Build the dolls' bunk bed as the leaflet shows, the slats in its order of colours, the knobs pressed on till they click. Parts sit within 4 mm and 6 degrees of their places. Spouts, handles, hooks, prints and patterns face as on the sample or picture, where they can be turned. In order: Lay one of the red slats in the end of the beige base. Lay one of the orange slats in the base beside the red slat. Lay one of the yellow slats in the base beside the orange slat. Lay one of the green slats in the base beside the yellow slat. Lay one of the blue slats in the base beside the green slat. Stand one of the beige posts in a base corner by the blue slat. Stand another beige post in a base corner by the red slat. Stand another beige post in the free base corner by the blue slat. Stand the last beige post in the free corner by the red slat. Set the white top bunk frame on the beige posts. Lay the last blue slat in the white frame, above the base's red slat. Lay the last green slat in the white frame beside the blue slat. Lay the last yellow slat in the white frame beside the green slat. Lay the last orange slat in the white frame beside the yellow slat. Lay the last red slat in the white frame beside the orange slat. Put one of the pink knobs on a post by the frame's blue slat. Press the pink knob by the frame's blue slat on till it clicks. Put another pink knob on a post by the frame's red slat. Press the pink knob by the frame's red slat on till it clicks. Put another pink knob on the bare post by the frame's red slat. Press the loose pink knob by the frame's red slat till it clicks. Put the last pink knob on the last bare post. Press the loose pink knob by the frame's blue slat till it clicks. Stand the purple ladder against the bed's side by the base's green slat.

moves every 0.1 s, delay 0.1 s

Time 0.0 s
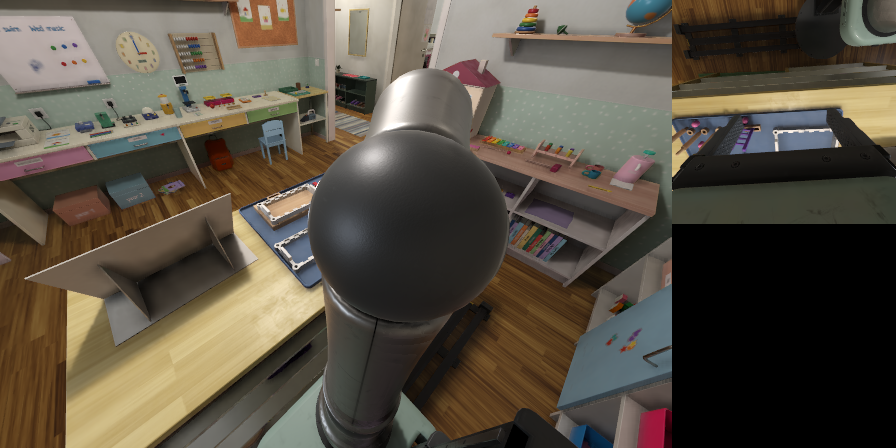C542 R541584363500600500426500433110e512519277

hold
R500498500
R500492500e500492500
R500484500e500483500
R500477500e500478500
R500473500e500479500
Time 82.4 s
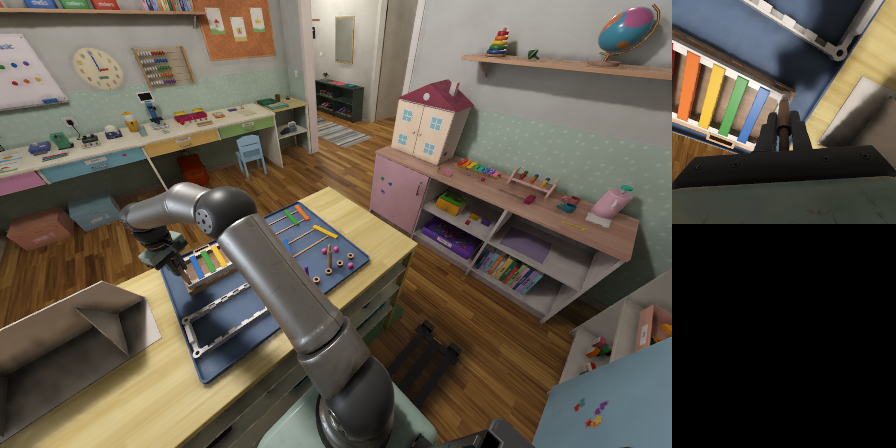C542 R376651365500600500470500405016e455562332

R500507500
R500508500
R500509500
R500509500
R500509500
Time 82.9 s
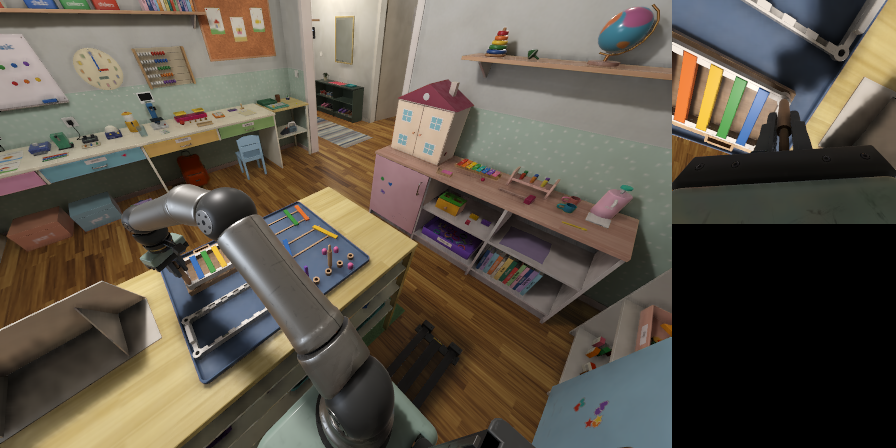C542 R376653366500600500470500405016e454563332

R500509500
R500509500
R500509500
hold
R500507500
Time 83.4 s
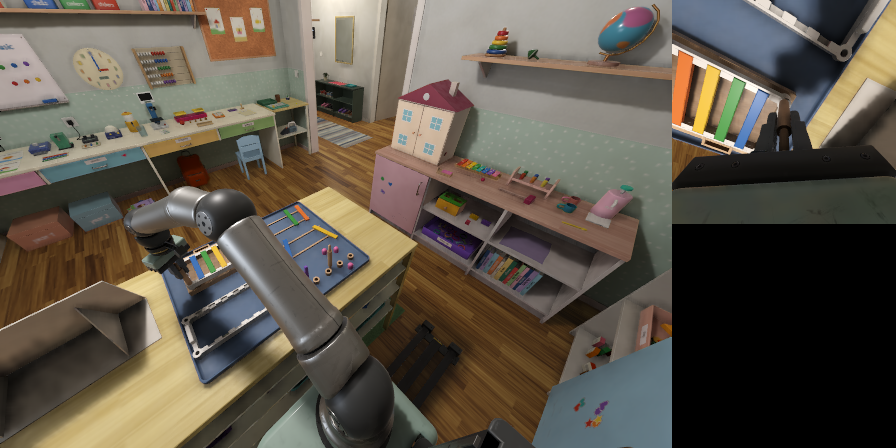C542 R376655366500600500470500405016e454564333

hold
hold
R499501500
hold
hold
hold
R500500500
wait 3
R500500500500500500517
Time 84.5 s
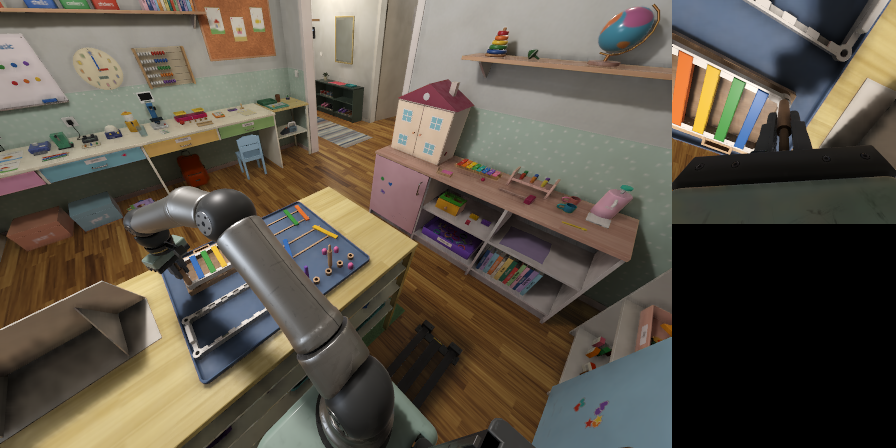C542 R376655365500600500470500405016e454564332

hold
hold
hold
R500499500
R500495500
R500489500
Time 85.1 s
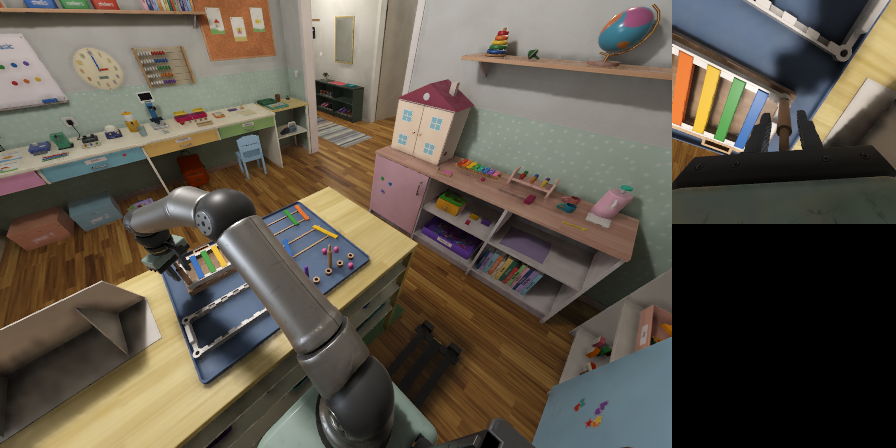C542 R376655365500600500470500405033e454564332

R500479500
R503472501
R514476503
R526484505
R540489508
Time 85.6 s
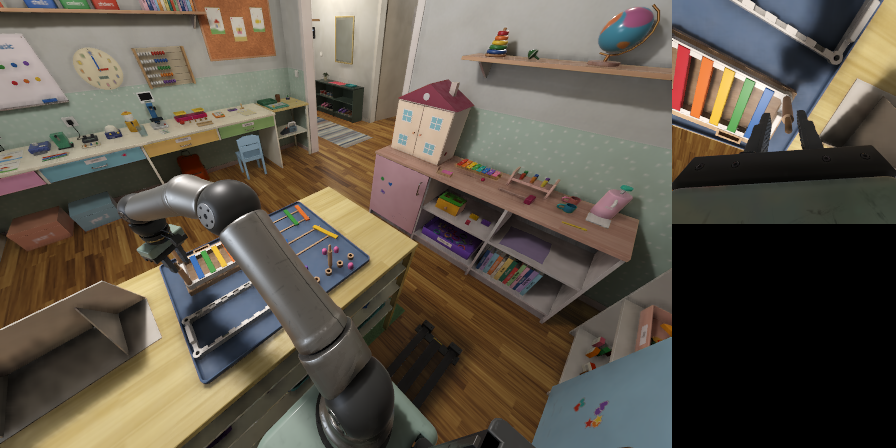C542 R378644366500600500470500405033e458558331

R550491510
R554492511
R554493511
R555494511
R555494511
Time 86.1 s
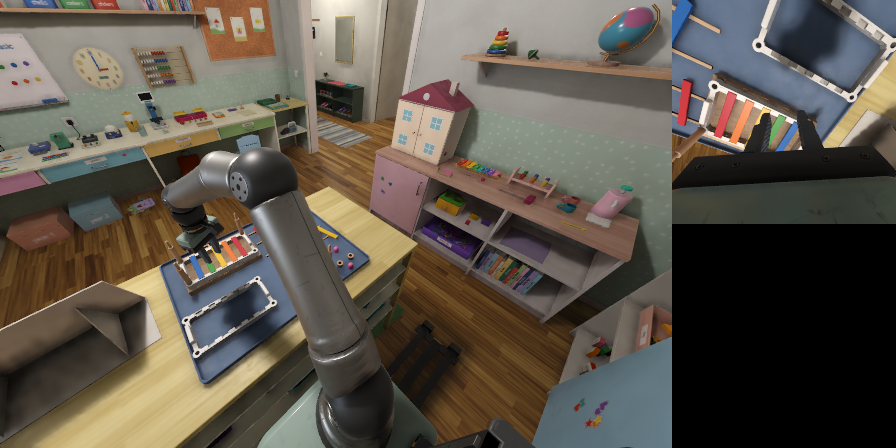C542 R407639372500600500470500405033e476543329

R554495512
R554495511499500500510
R555495511
R555495511
R554495512e527490491
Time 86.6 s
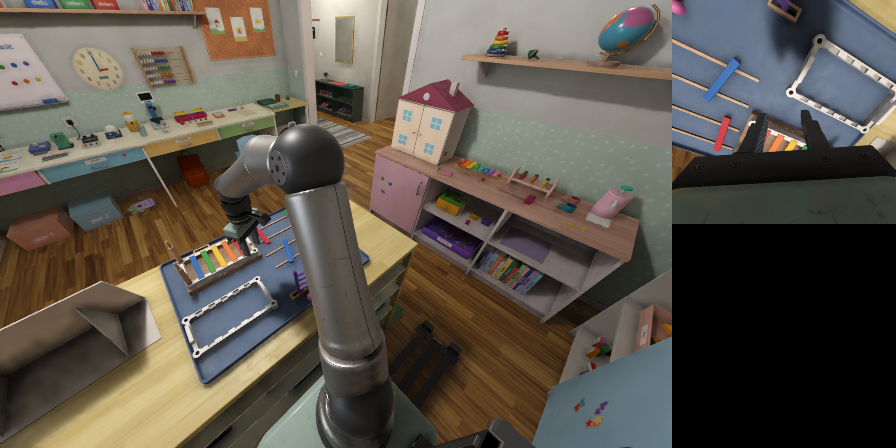C542 R438636378499600500470500405043e493534324

R554495511500500499500e526491491
R555495511
R554495511
R554496512
R555498511
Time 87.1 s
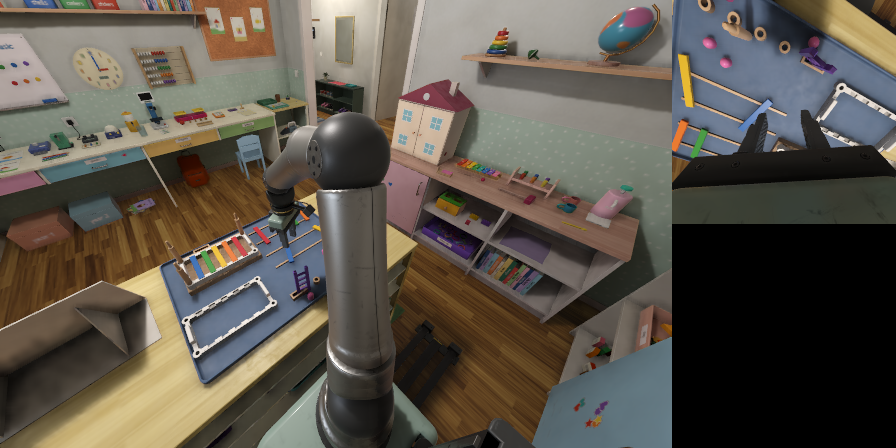C542 R468633384500600500470500405043e507528318

R555500511
R552503511
R544510510
R533515507
R518517503
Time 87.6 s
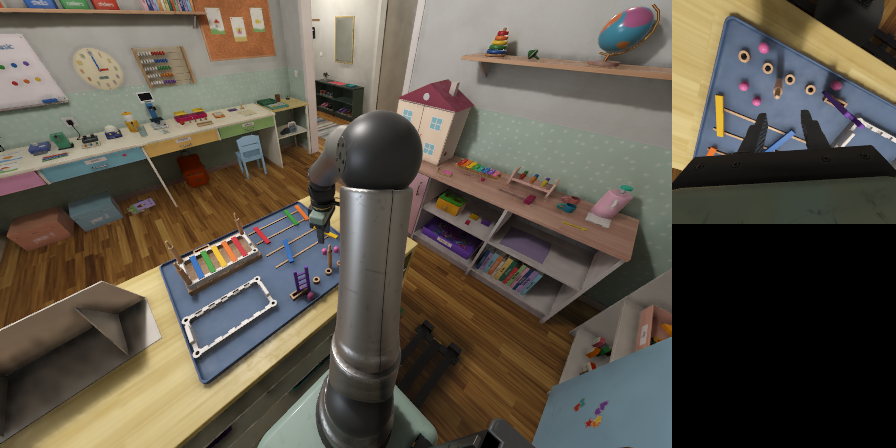C542 R495636390500600500470500405043e516528317

R506515501
R500509500
hold
R500500500
hold
R500502500
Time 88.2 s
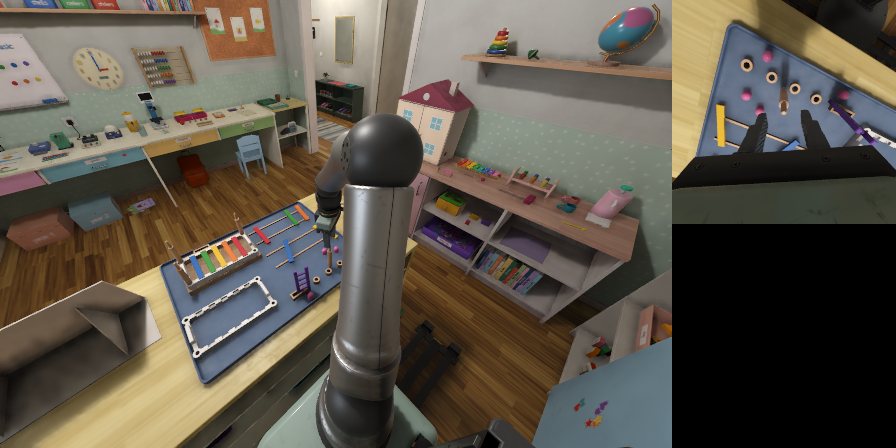C542 R498641391500600500470500405043e517529320

R499507500
R499514500
R500523501
R500529500
R500531500
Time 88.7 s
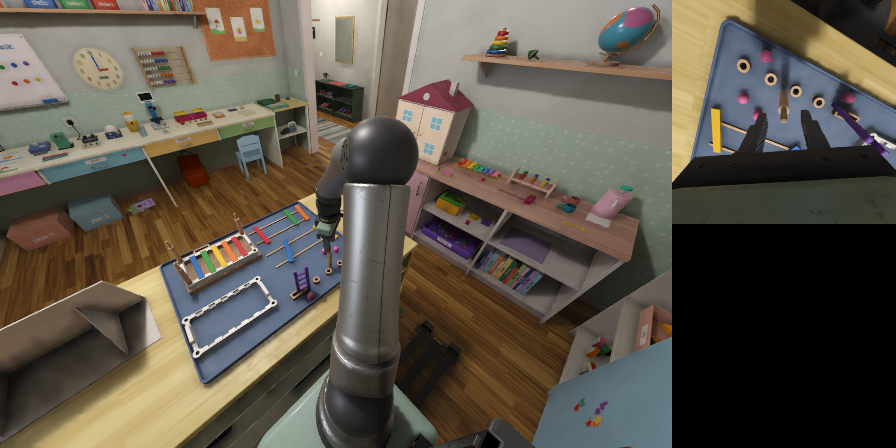C542 R498647391500600500470500405043e517531324

R500528500
R500522500
R499515500
R500507500
R500502500
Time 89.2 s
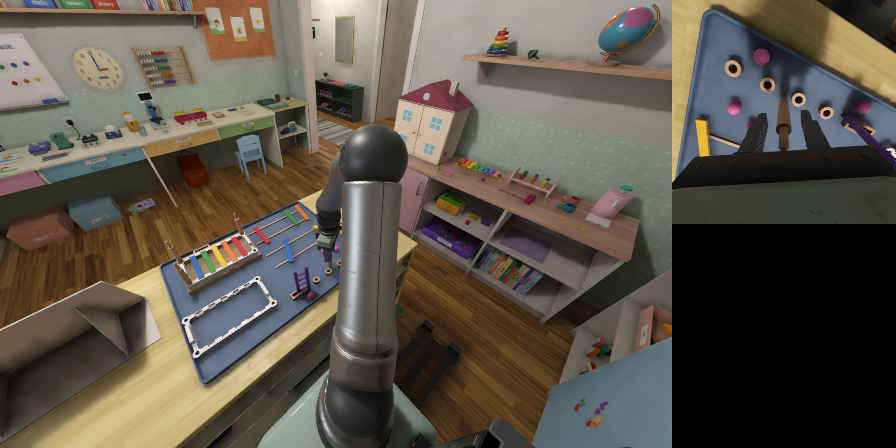C542 R497660391500600500470500405043e517536332

hold
R500500500500500500460
R500500500500500500460
R500500500500500500468
hold
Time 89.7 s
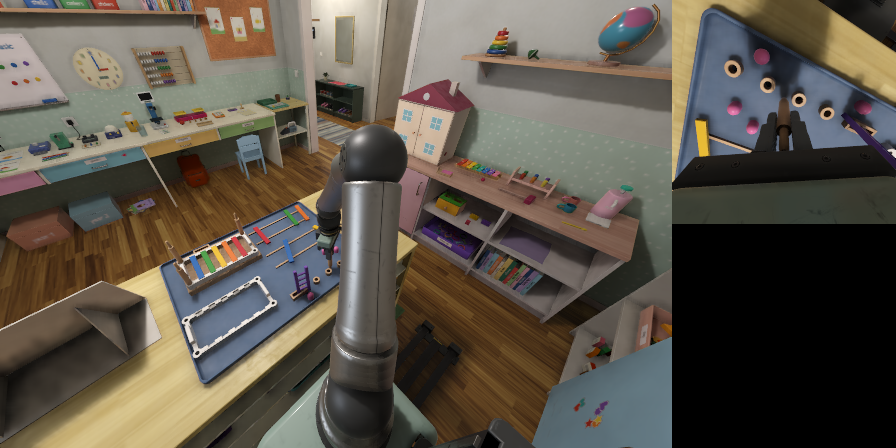C542 R497661391500600500470500405016e517536332

R500498500
R500492500
R499484500
R494478501
R486475503
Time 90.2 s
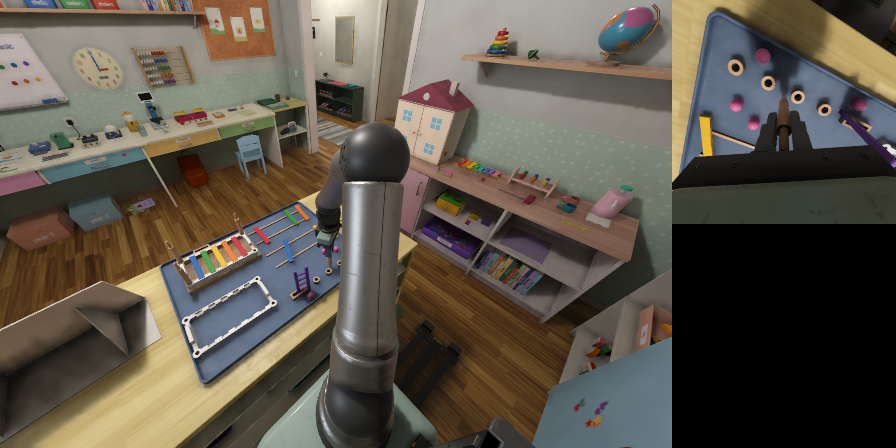C542 R497658391500600500470500405016e517535330

R470477506
R457481508
R449486509
R448489509e483508510
R447491509
